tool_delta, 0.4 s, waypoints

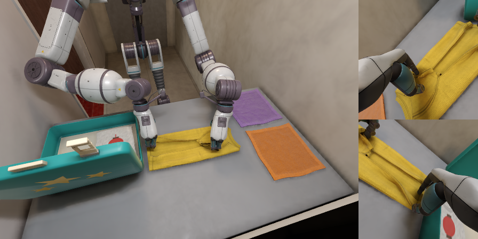R -124 656 428, -8 99 9, 24 11 -97, 22, tips 22 29 153, 23 88 154, 9 54 92. L 168 647 418, 2 99 11, 11 -11 99, 22, tips 21 -28 153, 22 -88 155, 9 -55 93. Base. Camera 690, 1 76 65, 100 -2 0

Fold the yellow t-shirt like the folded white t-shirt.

R499536491460499500499t500500500i500500500m500499500 L497453493524501500499t500500500i500500500m500500500
